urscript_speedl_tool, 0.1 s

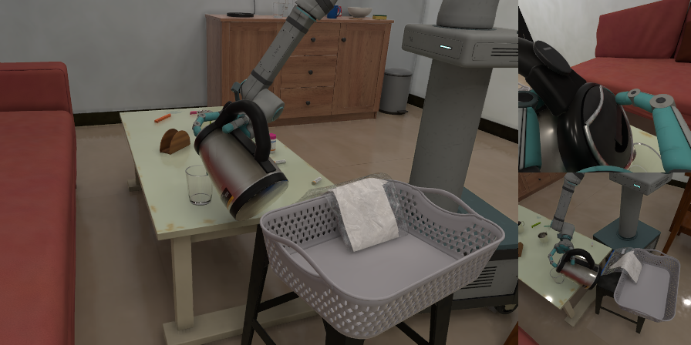R -122 369 1062, -58 13 -81, -63 56 54, 122, tips 0 -89 180, 28 16 173, -77 49 179. Camera 988, 1 39 92, 100 -3 0

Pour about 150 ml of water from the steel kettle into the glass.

speedl(in_tool([0.000, 0.000, 0.000, 0.00, 0.00, 0.00]), a=5)
rq_move(108)
set_thumb([0.000, 0.000, 0.000])
set_index([0.000, 0.000, 0.000])
set_middle([0.000, 0.000, 0.000])
